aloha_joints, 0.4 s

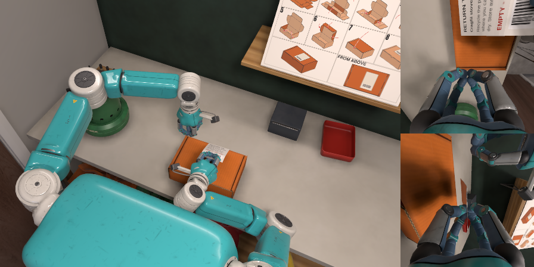R joints 48 14 -64 132 -20 -115 112, 409 -37 1022, 92 4 -38, 30 -71 64, 0, tips 0 -6 121, 6 0 123, 0 6 122, -6 0 122. L joints 95 35 -79 85 99 -87 115, 482 73 1016, 1 0 -100, -70 -72 0, 5, tips 0 9 124, 8 0 123, 0 -9 123, -9 0 123. Torso joints 456. Base. Camera -163 -227 1945, 56 23 -80, 39 -92 1
[1.664, 0.611, -1.370, 1.489, 1.725, -1.516, 2.007, 0.04, 0.000, 0.009, 0.124, 0.008, 0.000, 0.123, 0.000, -0.009, 0.123, -0.009, 0.000, 0.123, 0.831, 0.239, -1.113, 2.297, -0.342, -2.005, 1.948, 0.00, 0.000, -0.006, 0.121, 0.006, 0.000, 0.123, 0.000, 0.006, 0.122, -0.006, 0.000, 0.122, 0.456, 0.000, 0.000, 0.000]

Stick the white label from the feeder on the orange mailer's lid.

[1.665, 0.611, -1.370, 1.489, 1.726, -1.517, 2.007, 0.03, 0.000, 0.009, 0.124, 0.008, 0.000, 0.123, 0.000, -0.008, 0.123, -0.008, 0.000, 0.123, 0.696, 0.210, -1.125, 2.247, -0.470, -1.906, 1.906, 0.00, 0.000, 0.010, 0.110, -0.019, -0.002, 0.103, 0.000, -0.019, 0.103, 0.024, -0.001, 0.094, 0.456, 0.000, 0.000, 0.000]
